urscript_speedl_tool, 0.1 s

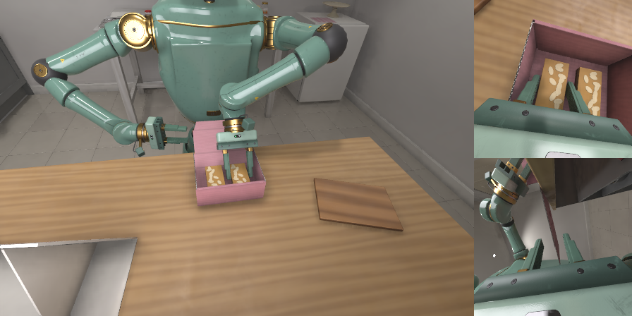R -165 493 658, 100 1 -1, -1 100 0, 40. L 29 471 455, 12 78 -61, -98 0 -19, 52. Base. Camera 491, 3 67 74, 100 -5 0

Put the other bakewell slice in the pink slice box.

speedl(in_tool([0.000, 0.000, 0.000, 0.00, 0.00, 0.00]), a=5) # right
rq_move(163) # right
speedl(in_tool([0.000, 0.000, 0.000, 0.00, 0.00, 0.00]), a=5) # left
rq_move(111) # left
set_base([0.000, 0.000, 0.00])
